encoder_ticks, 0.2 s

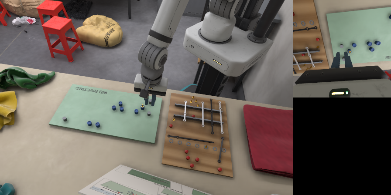R joints -10 37 109 0 33 -29, 561 87 80, 0 0 -100, 63 -78 0, 14. Torso joints 525. Base. Camera 869 408 650, -42 -47 -77, -76 65 2
1936,2472,3290,2046,2428,1718,14,525,0,0,2048

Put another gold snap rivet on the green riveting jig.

1884,2458,3314,2047,2419,1768,14,525,0,0,2048
